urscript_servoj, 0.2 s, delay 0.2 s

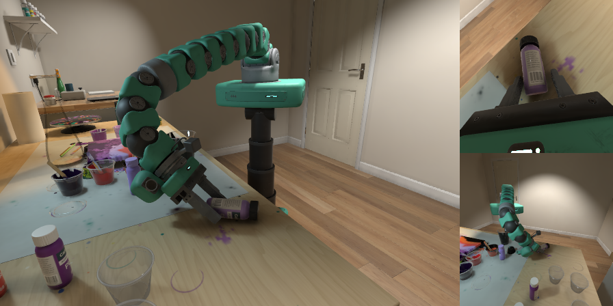R joints 5 34 5 2 43 31 61, 732 57 21, -9 71 -70, 99 13 0, 58. Torso joints 424. Camera 1168 242 316, -89 -31 -34, -32 95 -4
servoj([0.0936, 0.5871, 0.0865, 0.0344, 0.7539, 0.5374, 1.0614])
rq_move(122)
set_torso([0.424])

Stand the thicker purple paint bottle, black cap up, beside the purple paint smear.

servoj([0.0574, 0.5454, 0.0760, 0.0832, 0.6254, 0.4844, 1.0716])
